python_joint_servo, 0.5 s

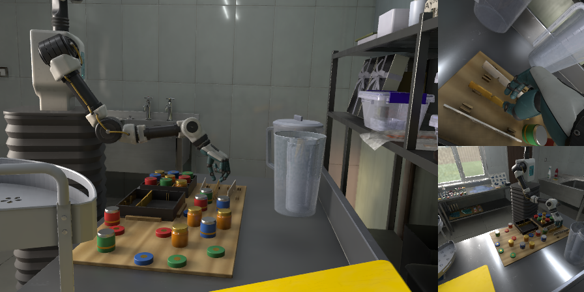R joints 27 1 70 -10 -62 17, 596 -268 872, 0 0 -100, 96 -27 0, 12, tips 15 33 124, 23 61 125, 6 60 125, -10 40 66, -22 39 59. Torso joints 437. Base. Camera 315 -1646 1253, 20 96 -18, 98 -19 3
arm.servo_j([0.473, 0.020, 1.227, -0.166, -1.074, 0.300])
arm.gripper.move(0.012)
arm.move_thumb(0.015, 0.033, 0.124)
arm.move_index(0.023, 0.061, 0.125)
arm.move_middle(0.006, 0.060, 0.125)
arm.move_ring(-0.010, 0.040, 0.066)
arm.move_little(-0.022, 0.039, 0.059)
torso.move(0.437)
base.move(0.000, 0.000, 0.000)

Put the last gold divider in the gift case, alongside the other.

arm.servo_j([0.465, 0.020, 1.203, -0.169, -1.043, 0.306])
arm.move_thumb(0.015, 0.034, 0.124)
arm.move_index(0.023, 0.060, 0.125)
arm.move_ring(-0.010, 0.040, 0.067)
arm.move_little(-0.021, 0.039, 0.059)
